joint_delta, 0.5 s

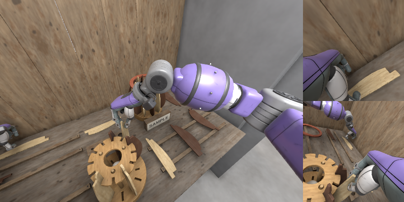R joints 95 27 -74 109 81 -62 9, 412 83 230, -11 9 -99, 32 95 5, 1, tips 15 38 125, 24 54 125, 6 55 125, -10 43 56. L joints 35 61 -6 63 51 -51 15, 474 628 58, 0 0 -100, -85 -52 0, 34, tips 16 -13 109, 15 -81 110, 6 -43 74, -10 -40 66. Torso joints 478. Base. Camera 147 -4 557, 77 -4 -64, -5 -100 0

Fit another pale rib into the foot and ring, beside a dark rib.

R500500500499500500500499t501515495i498494498m500493497r500500500 L505486495479496517490501t500500500i501500500m500500500r500500500
